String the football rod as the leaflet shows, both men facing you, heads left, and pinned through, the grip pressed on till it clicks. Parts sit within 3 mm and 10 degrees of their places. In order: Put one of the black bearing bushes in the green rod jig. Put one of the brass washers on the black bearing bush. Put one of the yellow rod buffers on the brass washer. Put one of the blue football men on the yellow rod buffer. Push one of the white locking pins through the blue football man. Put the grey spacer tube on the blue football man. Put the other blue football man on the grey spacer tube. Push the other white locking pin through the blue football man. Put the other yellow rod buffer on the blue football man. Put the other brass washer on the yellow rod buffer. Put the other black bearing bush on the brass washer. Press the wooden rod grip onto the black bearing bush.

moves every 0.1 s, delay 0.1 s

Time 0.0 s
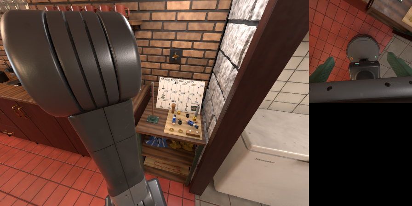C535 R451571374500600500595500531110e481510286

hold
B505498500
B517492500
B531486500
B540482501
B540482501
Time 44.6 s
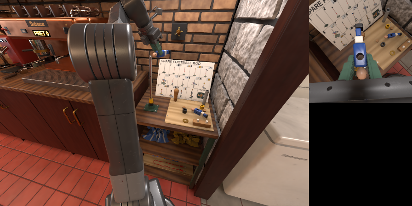C535 R504536419544584533560500420024e478514312

R476498505500506500500
R487500502500503500500
hold
R500500499
hold
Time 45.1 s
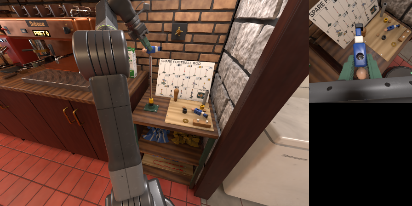C535 R493534421548583528551500414024e473516319

hold
hold
R500505499
R500511499
R500514499500501500500
R500517499500504500500
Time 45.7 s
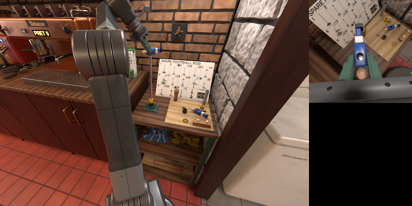C535 R493536421548583528551500414024e473516318

R500529499500509500500
R500541499500513500500
R500549499500516500500
R500551500500517500500
R500552500500517500500
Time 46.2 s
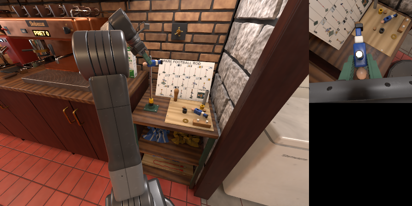C535 R493555421552583519534500406024e473517320

R500552499500517500500
R500552499500518500500
R500552499500518500500
R500552499501517500500
R500551499501517501500
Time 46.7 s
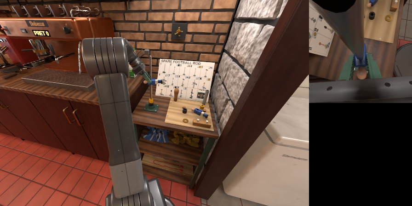C535 R494583422556583500502499400024e470522331

R500547499500516501500
R500541500500513500500
R500529499500508500500
R500516499500504500500
R500507499
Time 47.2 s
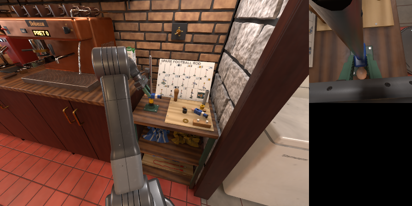C535 R494607422554583487476500403024e468529343

hold
R500500499
hold
R500500499500500500512
hold
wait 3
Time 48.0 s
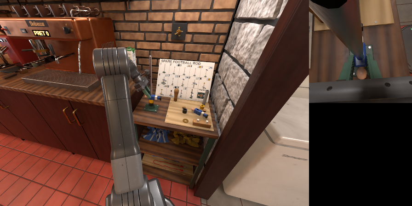C535 R493609422554583486475500403024e468529344

hold
hold
hold
hold
R497492500500496500500
R493483501500492500500
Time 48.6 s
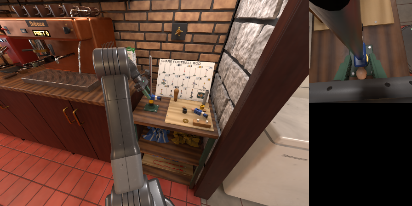C535 R493609422554583486475500403036e468529344

R490474501500488501500
R489472500500486501500
R492480490500484504500
R496493480499484508497
R499501472498485510500
